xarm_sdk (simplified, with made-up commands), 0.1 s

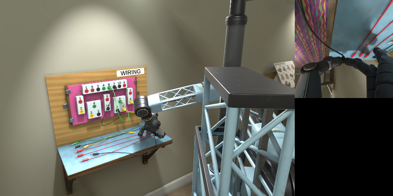R -354 623 784, 21 54 -82, -82 55 16, 4, tips 0 -16 159, 30 96 176, 0 11 160, -30 95 176. Base. Camera -245 -458 1342, -14 95 -29, 99 14 -1
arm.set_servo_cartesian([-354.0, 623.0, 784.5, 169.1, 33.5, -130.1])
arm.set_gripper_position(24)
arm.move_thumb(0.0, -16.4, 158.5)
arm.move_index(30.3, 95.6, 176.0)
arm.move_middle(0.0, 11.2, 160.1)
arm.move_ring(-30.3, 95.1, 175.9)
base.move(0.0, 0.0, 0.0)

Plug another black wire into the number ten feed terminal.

arm.set_servo_cartesian([-351.5, 621.3, 786.9, 169.2, 33.5, -129.1])
arm.set_gripper_position(0)
arm.move_thumb(0.0, -8.5, 153.3)
arm.move_index(30.3, 95.3, 176.1)
arm.move_middle(0.0, -0.9, 153.0)
